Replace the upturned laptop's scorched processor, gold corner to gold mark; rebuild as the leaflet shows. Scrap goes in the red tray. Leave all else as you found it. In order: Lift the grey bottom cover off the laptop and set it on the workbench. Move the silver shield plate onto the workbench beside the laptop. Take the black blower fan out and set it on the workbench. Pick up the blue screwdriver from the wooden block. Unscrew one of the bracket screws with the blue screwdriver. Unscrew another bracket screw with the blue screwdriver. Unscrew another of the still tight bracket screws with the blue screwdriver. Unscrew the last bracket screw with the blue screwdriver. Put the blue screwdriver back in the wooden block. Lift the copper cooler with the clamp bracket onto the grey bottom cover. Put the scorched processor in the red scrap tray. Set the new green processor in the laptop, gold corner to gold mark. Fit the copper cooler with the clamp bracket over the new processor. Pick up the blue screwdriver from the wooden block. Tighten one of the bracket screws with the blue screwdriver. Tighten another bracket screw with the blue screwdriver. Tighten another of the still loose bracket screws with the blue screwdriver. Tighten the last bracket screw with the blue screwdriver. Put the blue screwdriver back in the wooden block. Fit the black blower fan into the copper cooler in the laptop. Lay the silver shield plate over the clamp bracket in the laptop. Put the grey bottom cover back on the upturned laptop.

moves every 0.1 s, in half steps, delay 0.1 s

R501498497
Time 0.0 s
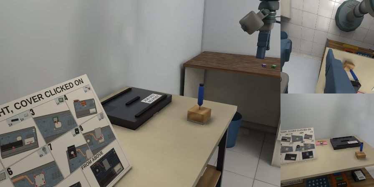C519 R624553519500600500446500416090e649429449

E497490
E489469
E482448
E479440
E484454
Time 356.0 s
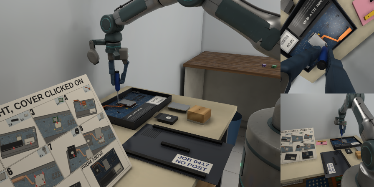C519 R471582522500600500400500505020e544487470

R502500498500484500500
R502496496500472500500
R502490496502476500500
R502484496502482500500
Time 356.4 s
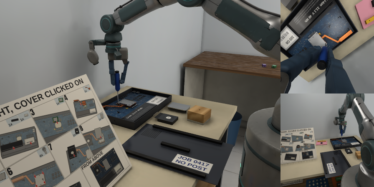C519 R471582522500600499400500494020e544487470

R507482490500452500500
R512490483500412500500
R514496478500388502500
R517496479499384502500
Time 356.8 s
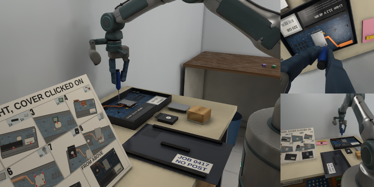C519 R472580520500600500411500454020e545484468

R520498480500384500500
R521498482500384500500
R524496482500384500500
R526496483500386500500
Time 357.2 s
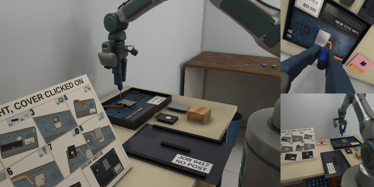C519 R476581516499600500472500404020e548479466

R526496485500386500500
R526498488500384500500
R527498490500384500500
R527498493500384500500
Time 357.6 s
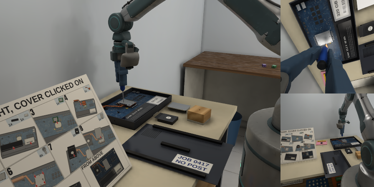C519 R481580514499600500550500413020e551475464

R526496494500384500500
R526496495500384500500
R524498497500384500500
R521496499500382500500
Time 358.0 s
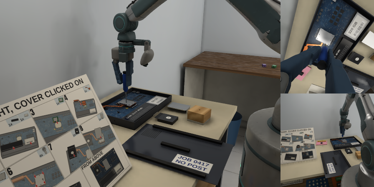C519 R486581513500600499597500476020e553471464

R520496501500382500500
R518496501500392500500
R512498501502430501500
R505498498502470501500
